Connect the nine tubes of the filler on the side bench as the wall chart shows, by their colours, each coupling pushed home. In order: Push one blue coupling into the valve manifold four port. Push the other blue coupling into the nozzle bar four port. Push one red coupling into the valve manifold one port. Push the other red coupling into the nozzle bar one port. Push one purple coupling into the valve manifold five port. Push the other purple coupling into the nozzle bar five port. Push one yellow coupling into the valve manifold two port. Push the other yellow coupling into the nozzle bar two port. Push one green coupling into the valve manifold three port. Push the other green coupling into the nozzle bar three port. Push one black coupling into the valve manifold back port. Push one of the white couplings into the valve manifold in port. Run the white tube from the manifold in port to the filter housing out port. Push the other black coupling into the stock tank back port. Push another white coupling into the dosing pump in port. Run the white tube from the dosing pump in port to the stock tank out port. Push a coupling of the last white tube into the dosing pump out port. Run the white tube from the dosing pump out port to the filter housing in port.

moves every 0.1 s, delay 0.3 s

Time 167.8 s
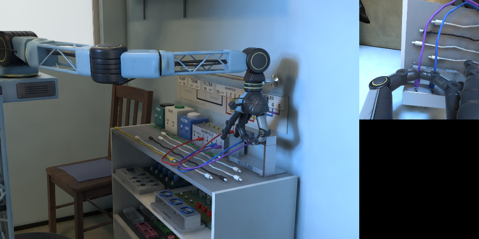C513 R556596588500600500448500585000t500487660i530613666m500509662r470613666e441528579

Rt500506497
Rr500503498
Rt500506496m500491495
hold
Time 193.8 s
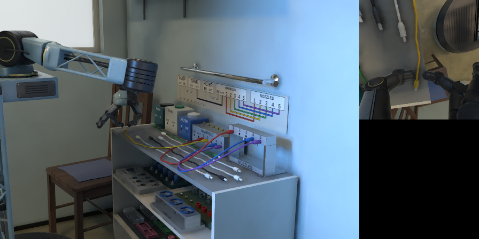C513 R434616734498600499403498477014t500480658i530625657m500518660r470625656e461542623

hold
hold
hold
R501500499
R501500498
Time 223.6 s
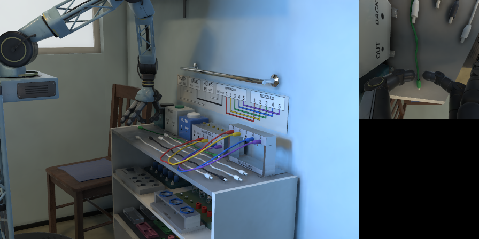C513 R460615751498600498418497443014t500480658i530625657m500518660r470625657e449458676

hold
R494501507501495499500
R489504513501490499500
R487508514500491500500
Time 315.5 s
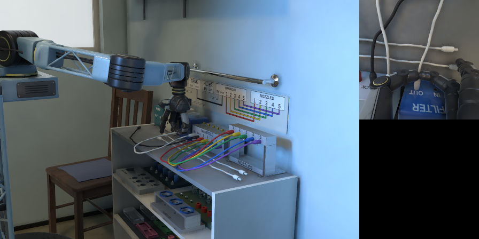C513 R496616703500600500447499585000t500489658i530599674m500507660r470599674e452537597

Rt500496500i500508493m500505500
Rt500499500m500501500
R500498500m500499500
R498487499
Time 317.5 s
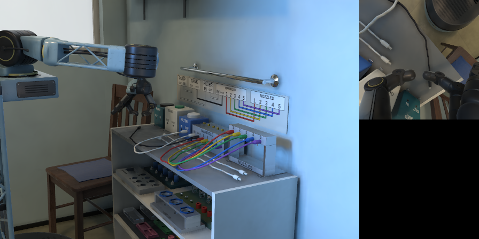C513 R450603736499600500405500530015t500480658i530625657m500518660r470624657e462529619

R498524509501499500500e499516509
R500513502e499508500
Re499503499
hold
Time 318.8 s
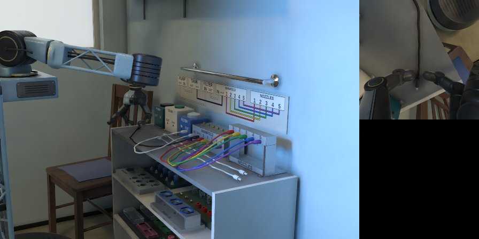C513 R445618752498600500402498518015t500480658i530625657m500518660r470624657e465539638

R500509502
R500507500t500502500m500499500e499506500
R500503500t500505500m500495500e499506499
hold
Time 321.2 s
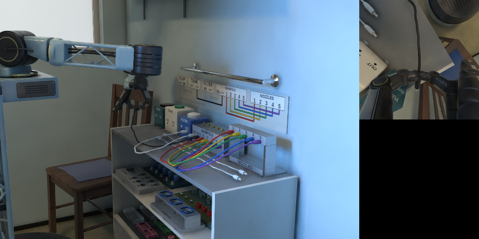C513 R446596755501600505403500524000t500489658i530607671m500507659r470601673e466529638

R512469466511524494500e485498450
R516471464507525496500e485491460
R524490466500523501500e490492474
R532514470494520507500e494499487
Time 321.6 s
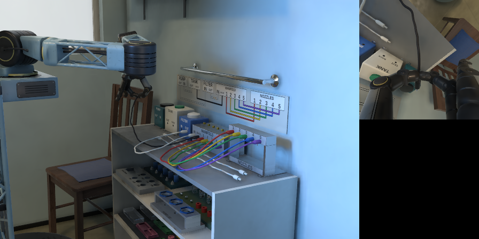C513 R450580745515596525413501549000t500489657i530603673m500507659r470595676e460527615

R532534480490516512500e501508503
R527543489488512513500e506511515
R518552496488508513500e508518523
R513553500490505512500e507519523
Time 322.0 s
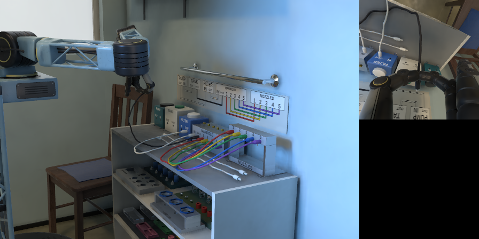C513 R460576730523595521435499576000t500489657i530603673m500507659r470595676e455525602

R512555502493503509500e504526517
R514550504496502505500e502525515
R514538505e501518511
R513524506e501511509
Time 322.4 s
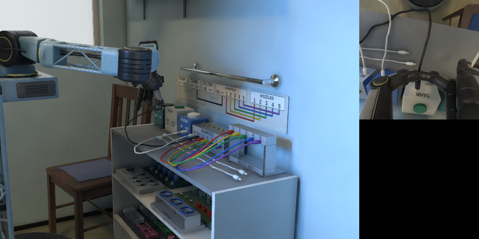C513 R468597727504600503446500584000t500489657i530603673m500507659r470595676e458533610

R508512504
hold
Rt500517489m500474482r500499501
Rt500514491i500503498m500479486r500496502
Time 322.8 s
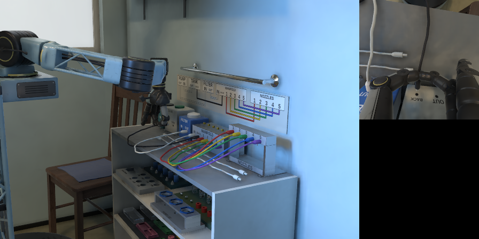C513 R474614729499600499448500585000t500489657i530603673m500507659r470595676e459541615

Rt500510494i500501499m500483490r500494503
Rt500508495i500503498m500486492r500496501
R502499501r500500499
R504499503i500507496r500503499
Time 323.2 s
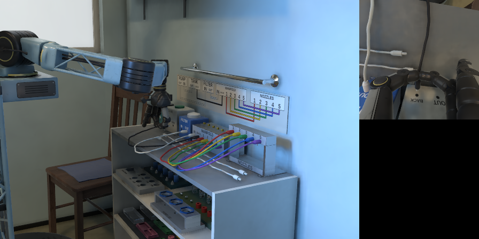C513 R475615729500600500448500585000t500489658i530603674m500507659r470594677e459541615

R504499504r500504499
R504499503
R504498503
R504499503
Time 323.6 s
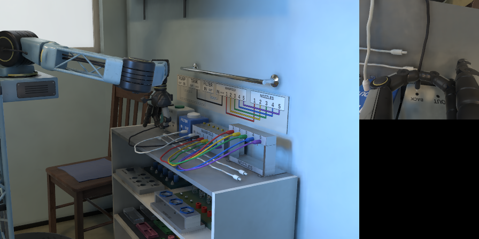C513 R476615729500600500448500585000t500489658i530602674m500507660r470591677e459541616

R504501502r500501499
R503502501
R502502502
R502502502
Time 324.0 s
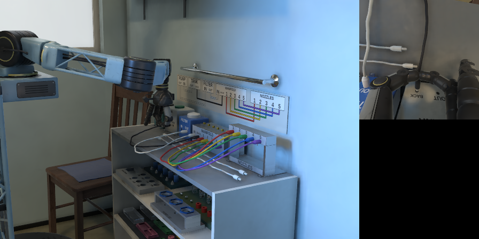C513 R478615731500600500448500585000t500489658i530606672m500507660r470594677e460541617

R502502501
R502502501
R502502502
R503501502
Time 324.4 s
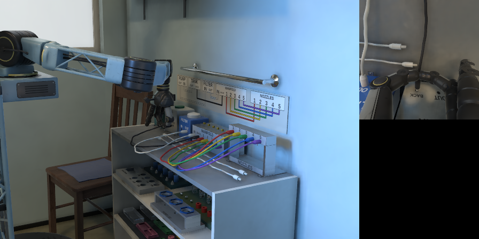C513 R479616731500600500448500585000t500489658i530606671m500507660r470595676e460541618

R503500502t500510494m500485491
R502499502t500512492i500502499m500482488
R503499503t500513491m500479486
R504499503t500515490m500477484
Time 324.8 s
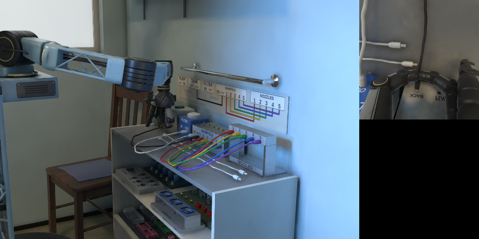C513 R480616732500600500448500585000t500489658i530606671m500507660r470595676e460541619

R504499503t500517488m500474481
R504499502t500518487m500472479
R506499503
R507499504
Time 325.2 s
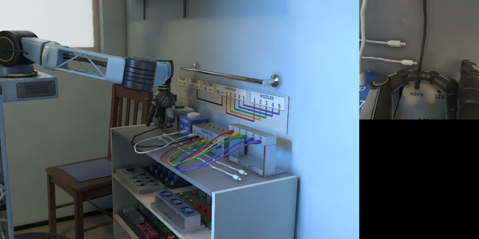C513 R480616733500600500448500585000t500489658i530608670m500507660r470595676e460541620

R507498504e501502505
R508498504
R507499504t500517489m500475482
R508499504t500515490i500501499m500478484r500502499
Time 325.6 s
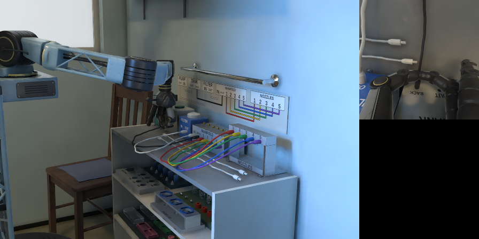C513 R481616733500600500448500585000t500489658i530608670m500507660r470595676e460541620

R509499505t500513492i500502498m500481487r500504498
R511499505t500510493m500484490r500507497
R501501501t500509494i500500499m500485491r500508496
R500501500t500507496i500499500m500488494r500509495
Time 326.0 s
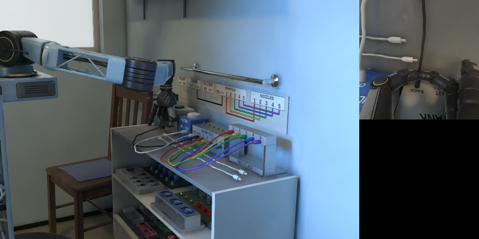C513 R482616733500600500448500585000t500489658i530608670m500507660r470595676e461541621

Rt500505497i500501499m500492496r500509495
Ri500505497r500510494
Ri500506496r500509495
Ri500506496r500506496
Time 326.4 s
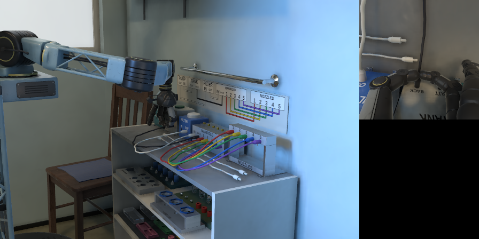C513 R482616733501600500447500585000t500488659i530608669m500510661r470603672e461541620

Rm500492496r500503497
R501500500i500503498r500502498
R498500499
R498501499
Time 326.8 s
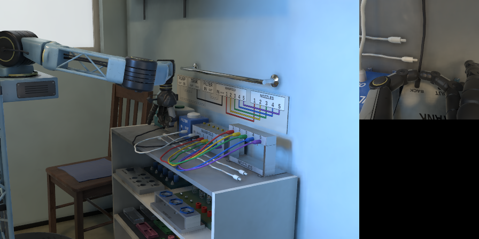C513 R482616734500600500448500585000t500487659i530614665m500510661r470615665e461541621

hold
Rt500506496i500499500m500491495r500499501
Rt500507496i500498501m500490495r500498502
Ri500498501
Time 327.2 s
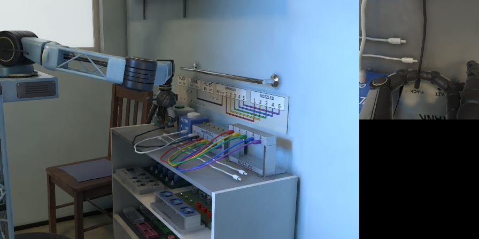C513 R482616733500600500448500585000t500487660i530616664m500510661r470617663e460541620

Rt500505496i500501500m500492495r500499500
Rt500499497i500505496m500500497r500504496
Rt500494498i500509493m500506499r500509493
Rt500493499m500508500
Ri500505496m500508501r500505496
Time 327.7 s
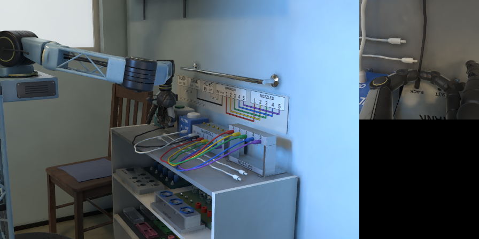C513 R482616733500600500448500585000t500487659i530615664m500509661r470615665e460541620

Rm500504500
Rt500499500m500501500
R500499500r500502498
R499491499
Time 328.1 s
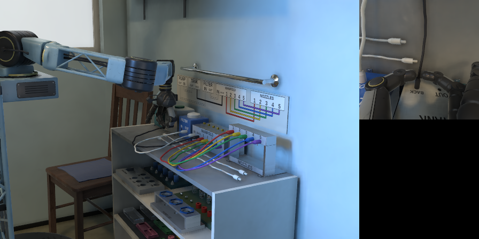C513 R482616733500600500448500585012t500481658i530624658m500517660r470624658e460541620

R497480498
R491471493500497500500e499488490
R483468485500493500500
R484475478500486500500
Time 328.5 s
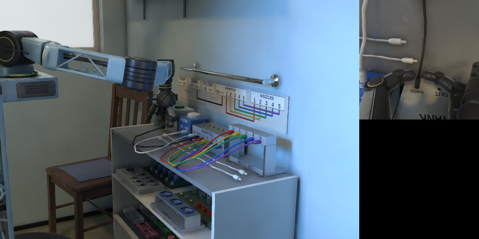C513 R481614733500600500448500585014t500480658i530624657m500518660r470623659e461540620

R489486475500478501500
R495495474499474501500e492495477
R498497474499473501500e491497476
R500498476500473501500e491495478
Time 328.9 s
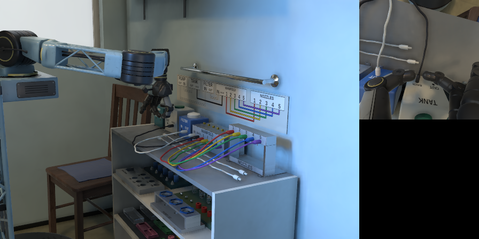C513 R476602727501600500438500579014t500480658i530624657m500518660r470623659e459533613

R502499477500473500500e491494479
R505500479499474500500e492497482
R507500480499474500500e493497486
R509500481499474501500e493495485
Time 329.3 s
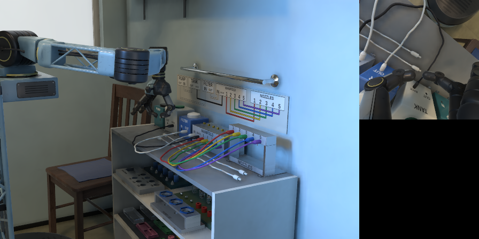C513 R474600716500600501412500548014t500480658i530624657m500518660r470623659e455531602

R509500481500474501500e493496487
R510501482500473500500e493496487
R510502482500473500500e493495487
R510502481499474500500e493498488
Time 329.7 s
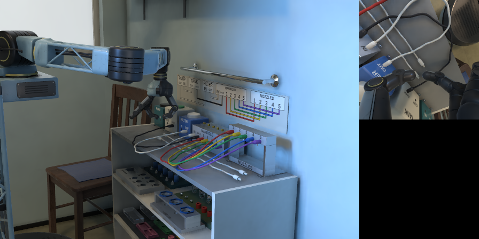C513 R477600707500600500400500509014t500480658i530624657m500518660r470623659e451529595

R510503482499474501500
R508512488500478501500
R506524495500484500500
R502528502500491500500e501515504
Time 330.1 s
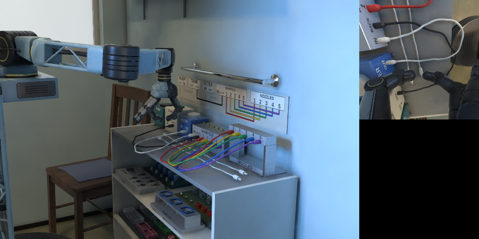C513 R481601699499600500405499468014t500480658i530624657m500518660r470623659e448528589

R500524506e502516506
R498515506
R499506502
hold
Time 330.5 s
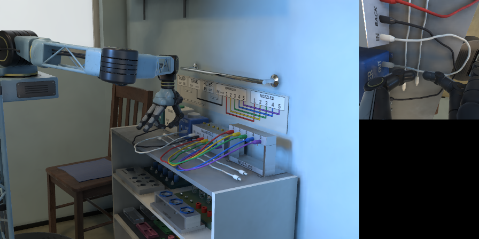C513 R484609696498600499416498445014t500480658i530624657m500518660r470623659e447531588

hold
R495505508
R490510514
R489515515
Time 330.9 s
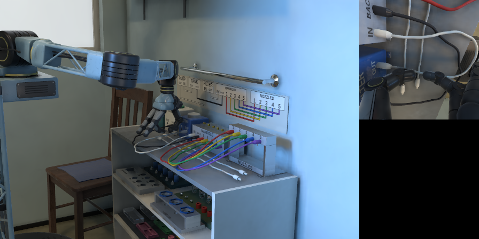C513 R483614697498600499416498445014t500480658i530624657m500518660r470623659e448534589

R491517512500501499500
R494516508e502512508
R496514505500500500500e501511506
R498511502e500508503
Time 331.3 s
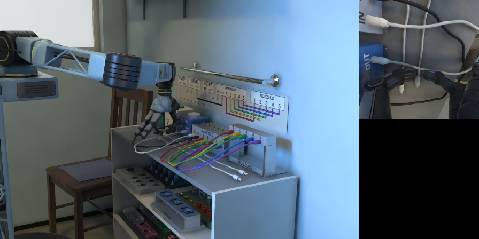C513 R480618702498600499416498445014t500480658i530624657m500518660r470623659e449536593

R499508502t500502500m500498500r500502498
R499504501t500505500m500495500
Rm500495500
Rt500504500m500495500
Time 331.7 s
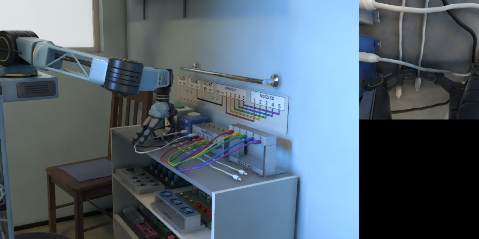C513 R478624705498600499416498446014t500480658i530624657m500518660r470623659e450540595

Rt500504500m500495500
Rm500495500
Rt500504500m500495500
Rt500504500m500494500
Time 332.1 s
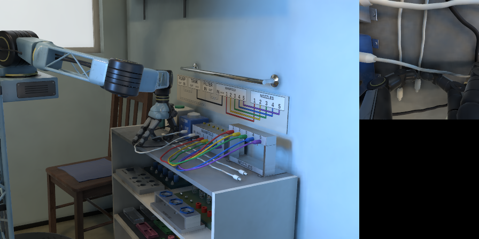C513 R478625705499600499416498446005t500484658i530624657m500513660r470622660e450541595

Rt500500499m500494499
Rt500507495i500497502m500488492r500501499
Rt500515490i500494505m500477484r500498502
Rt500520487i500492506m500471477r500494505
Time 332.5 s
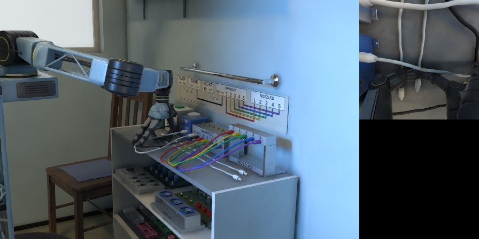C513 R478625705499600499416498446001t500486659i530624657m500510661r470622660e450541595

R500498500i500492506m500473479r500492506
R500487500t500517489i500492506m500475481r500491507
R500473501500501499500t500513492i500492505m500479486r500491506
R498458502501505497500t500510494i500492505m500484490r500494504e500481494
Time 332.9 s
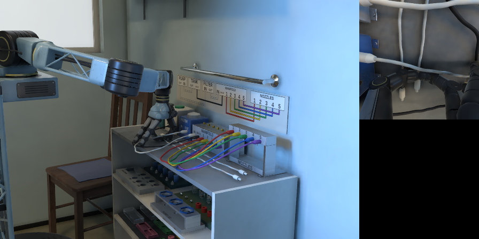C513 R478625705499600499416498446000t500488657i530619662m500506659r470619662e450541595

R497449504503510496500t500508495i500492505m500487492e498480491
R495445506505514494500t500510495i500492505m500485491r500496502e497479490
R495444507506515492500t500512493i500492505m500482488r500498501e497476491
R495445507507515492500t500514492i500491504m500479486r500499501e496478490
